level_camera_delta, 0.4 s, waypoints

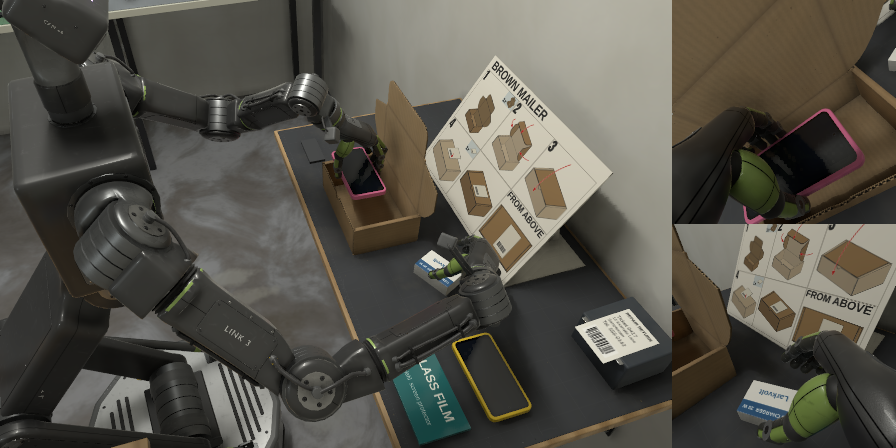R 220 820 708, -39 74 54, 71 -13 69, 76, tips 15 2 125, 21 92 126, 4 93 125, -12 93 122, -28 94 107. L 48 790 940, -2 100 0, -96 -2 -29, 73, tips 15 -4 125, 21 -91 125, 4 -92 125, -13 -92 121, -27 -86 110. Base. Camera 897, 0 71 70, 100 0 0

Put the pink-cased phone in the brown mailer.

R500500500t500500500i500500500m500499500r500500500l500500500 L512499471500498499485t499478499i500514500m500506500r500504500l499497499
